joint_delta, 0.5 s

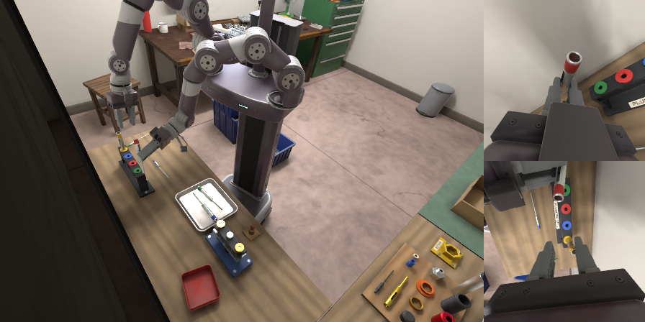R joints 12 26 21 103 14 22 75, 468 -254 1020, 17 6 -98, 97 -17 16, 36. L joints -52 55 41 71 53 -65 -72, 509 -128 955, 96 -6 -29, -28 -48 -83, 16. Torso joints 808. Base. Camera 884 521 1625, -62 -36 -70, -57 81 9

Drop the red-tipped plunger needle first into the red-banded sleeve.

R553495554537353357290500 L498446523532472559619484 B500500500
